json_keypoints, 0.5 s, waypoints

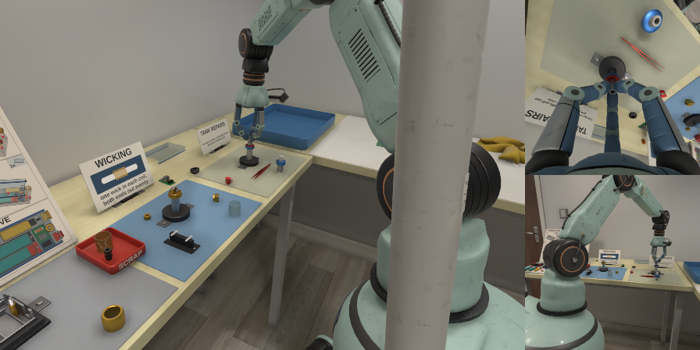R 503 -185 89, 0 1 -100, -35 94 1, 6, tips 0 -10 146, 9 5 146, -10 6 146. Base. Camera -125 475 407, 59 -68 -44, -73 -68 6
{"arm": {"points": [503.6, -186.3, 209.4, 507.7, -197.4, 89.3, 498.9, -173.4, 89.5], "thumb": [0.0, -10.3, 146.1], "index": [9.3, 5.2, 146.2], "middle": [-10.0, 5.6, 146.1]}, "base": [0.0, 0.0, 0.000]}

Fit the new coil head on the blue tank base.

{"arm": {"points": [503.7, -186.2, 196.7, 510.0, -203.5, 76.6, 496.6, -167.1, 76.9], "thumb": [0.0, 11.7, 132.2], "index": [-17.7, -10.3, 124.3], "middle": [17.9, -9.9, 124.0]}, "base": [0.2, 0.2, 0.000]}
